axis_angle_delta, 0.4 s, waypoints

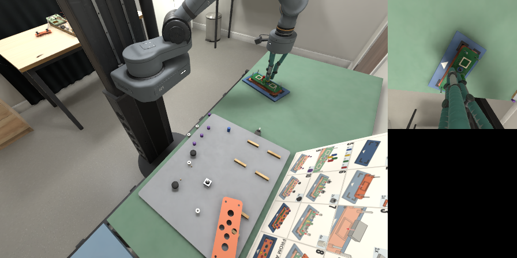R 432 412 57, 0 1 -100, 81 -58 -1, 11. Base. Camera 605 -362 572, -41 47 -78, 79 61 -5

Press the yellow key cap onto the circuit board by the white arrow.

position: 0.0 0.0 -0.8; gripper: 0.6
base: 0.0 0.0 0.0
